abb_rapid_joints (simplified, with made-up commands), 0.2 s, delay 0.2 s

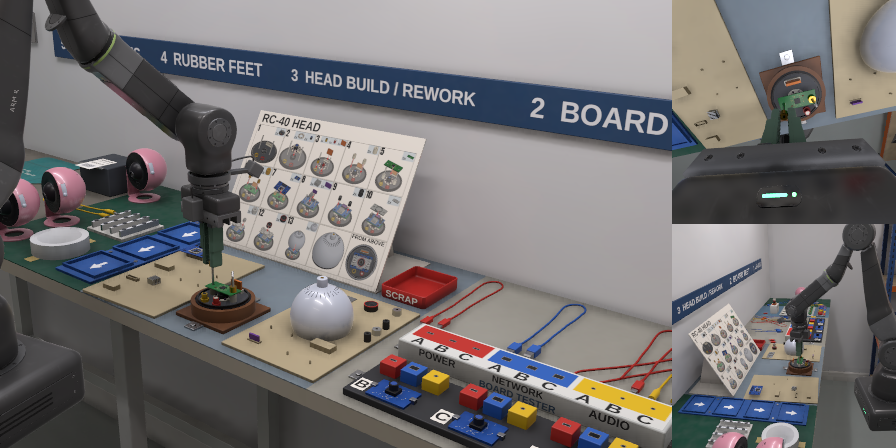R joints 21 28 104 0 48 0, 404 -203 97, 0 0 -100, -35 -94 0, 10. Torso joints 435. Base. Camera -630 -959 596, 84 43 -33, 45 -89 1
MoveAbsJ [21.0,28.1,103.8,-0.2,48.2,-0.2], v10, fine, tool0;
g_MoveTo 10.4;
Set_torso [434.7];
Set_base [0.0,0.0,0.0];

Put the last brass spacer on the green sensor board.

MoveAbsJ [21.0,29.2,104.2,-0.2,46.6,-0.1], v30, fine, tool0;
g_MoveTo 7.5;
